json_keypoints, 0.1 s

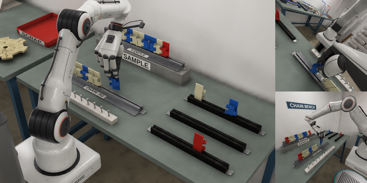R 534 144 144, -2 -4 -100, -95 -31 3, 0, tips 21 55 176, 33 75 178, 9 75 177, -14 61 79, -31 59 72. Base. Camera -471 -874 1097, 60 53 -60, 65 -76 -2
{"arm": {"points": [536.0, 148.0, 264.2, 543.1, 146.8, 144.0, 524.1, 140.6, 144.6], "thumb": [21.5, 54.6, 175.7], "index": [33.5, 75.4, 177.7], "middle": [8.9, 75.4, 177.4], "ring": [-14.0, 61.2, 79.4], "little": [-31.0, 59.3, 71.9]}, "base": [0.0, 0.0, 0.000]}

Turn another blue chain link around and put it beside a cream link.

{"arm": {"points": [531.8, 181.1, 261.3, 538.3, 180.6, 141.1, 518.4, 178.9, 141.7], "thumb": [22.4, 64.3, 172.3], "index": [32.9, 71.3, 176.1], "middle": [8.1, 69.9, 174.4], "ring": [-14.2, 61.5, 79.0], "little": [-30.4, 59.3, 71.9]}, "base": [-0.1, 0.0, 0.000]}
